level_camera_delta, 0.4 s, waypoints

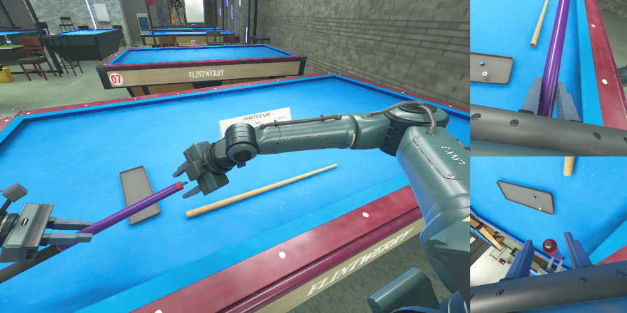R -132 351 366, -69 70 18, 47 62 -63, 49. L -347 414 271, 76 56 34, 41 0 -91, 23. Base. Head -24 36. Camera 561, 0 59 81, 100 0 0

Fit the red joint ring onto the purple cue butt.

R526492509498500499501 L500499500500500500477 E500500
